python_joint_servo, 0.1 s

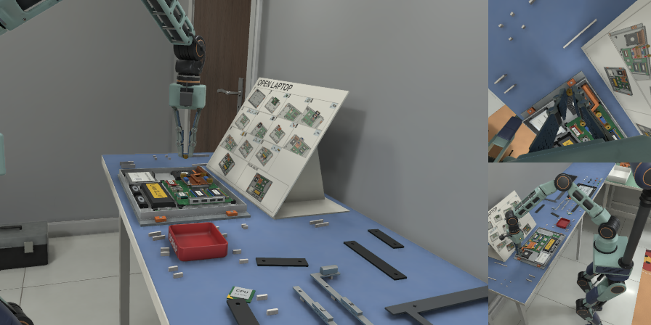R joints 21 48 35 88 -32 54 -26, 587 25 67, 0 0 -100, 77 -63 0, 14. Torso joints 362. Base. Camera -89 -987 329, 65 73 -23, 76 -65 7
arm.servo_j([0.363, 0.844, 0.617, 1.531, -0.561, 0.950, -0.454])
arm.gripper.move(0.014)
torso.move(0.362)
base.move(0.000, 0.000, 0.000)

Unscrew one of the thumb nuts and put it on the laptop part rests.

arm.servo_j([0.226, 0.862, 0.503, 1.455, -0.474, 0.938, -0.046])
arm.gripper.move(0.000)
